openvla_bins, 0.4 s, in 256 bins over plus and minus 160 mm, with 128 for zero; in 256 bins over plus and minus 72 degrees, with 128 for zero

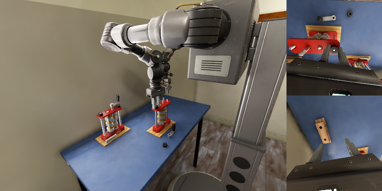R 180 -37 1144, 4 93 36, 75 20 -62, 68. L 80 64 811, 5 93 37, -79 27 -56, 25. Base. Camera 553, -5 -93 -37

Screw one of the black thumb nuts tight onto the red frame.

128 128 128 128 128 128 158 128 128 128 127 128 129 94 128 128 128
